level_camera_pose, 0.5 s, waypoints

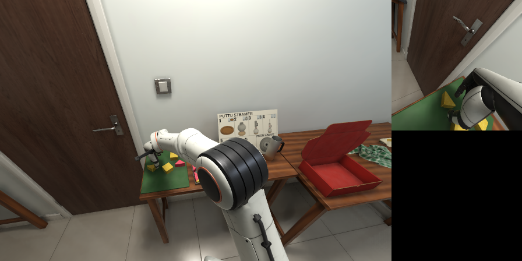R -243 653 566, -1 100 1, -59 -2 80, 23, tips 21 36 177, 21 98 178, 9 61 105, -14 57 94, -30 55 84. Camera 1522, 0 59 81, 100 0 0
R439663392499600501441498580023t500500500i500500500m500500500r500500500l500500500

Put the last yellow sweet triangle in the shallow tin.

R437664392499600503442497581021t500502500i500499500
